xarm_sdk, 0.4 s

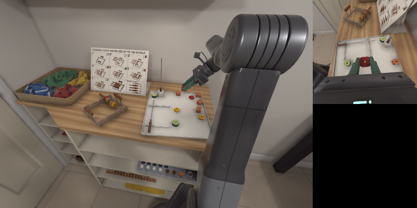R 459 325 298, -36 56 -74, 84 54 0, 29. Base. Head 40 39. Camera -102 56 673, 60 49 -63, 64 -77 0
arm.set_servo_cartesian([459.0, 325.4, 297.6, -179.8, -41.9, 122.2])
arm.set_gripper_position(221)
base.move(0.0, 0.0, 0.0)
head.move(39.6, 39.0)

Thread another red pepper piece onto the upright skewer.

arm.set_servo_cartesian([475.0, 394.1, 365.2, -180.0, -42.1, 110.7])
arm.set_gripper_position(145)
head.move(39.5, 39.0)
